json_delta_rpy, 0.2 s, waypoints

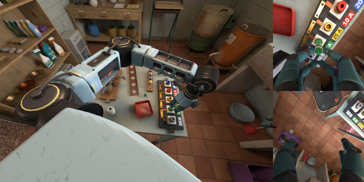R 388 -323 254, 0 0 -100, 38 93 0, 112, tips 19 -66 131, 19 66 131, -19 66 131, -19 -66 131. L 386 -29 106, 0 0 -100, 86 -50 0, 17, tips 18 17 131, 19 -16 131, -19 -9 129, -19 8 128. Base. Head 35 57. Camera 111 38 548, 44 31 -84, 57 -82 0

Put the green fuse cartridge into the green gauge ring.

{"right": {"position": {"x": 0.3, "y": 0.3, "z": 0.3}, "rotation": {"roll": 0.3, "pitch": -0.1, "yaw": 0.4}}, "left": {"position": {"x": -2.7, "y": -6.3, "z": -4.7}, "rotation": {"roll": 0.0, "pitch": 0.1, "yaw": 0.7}, "grip": 0.02, "thumb": {"thumb_x": 0.0, "thumb_y": -5.6, "thumb_z": -1.7}, "index": {"index_x": 0.0, "index_y": 9.9, "index_z": -3.0}, "middle": {"middle_x": 0.0, "middle_y": 1.5, "middle_z": -0.4}, "ring": {"ring_x": 0.0, "ring_y": -0.9, "ring_z": -0.3}}, "base": {"forward": 1.0, "left": -0.4, "turn_left": 0.0}}
